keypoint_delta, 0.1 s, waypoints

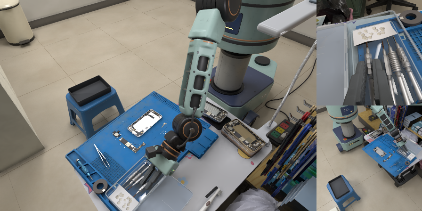R -57 642 278, -59 56 -58, -70 0 71, 10. Camera 1083, -1 71 70, 100 1 0

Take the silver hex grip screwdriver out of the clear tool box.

R502500499490499509505499495
